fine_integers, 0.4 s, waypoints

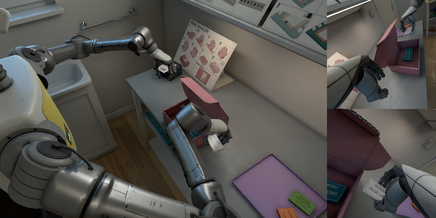R 617 -186 920, 2 -1 -100, 97 -24 2, 43, tips 13 19 134, 25 78 136, 7 78 135, -11 78 131. L 634 236 979, -6 -6 -100, -70 72 0, 32, tips 15 -26 134, 25 -75 135, 7 -75 136, -11 -75 131. Base. Camera 212 -546 1637, 32 63 -71, 86 -51 -7
61695,-18647,92006,24554,19231,179,4296,1339,1892,13395,2506,7768,13573,659,7847,13495,-1111,7835,13130,63447,23579,97924,11548,-28347,423,3247,1459,-2619,13382,2471,-7462,13531,683,-7509,13552,-1102,-7541,13111,0,0,0

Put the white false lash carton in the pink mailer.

61470,-4559,90073,22192,22002,289,2812,1339,3396,13097,2375,6983,13417,646,7468,13395,-1109,7565,13068,63455,23618,97914,11549,-28349,413,3266,1436,-2572,13421,2450,-7426,13526,681,-7436,13539,-1099,-7470,13109,4,6,0
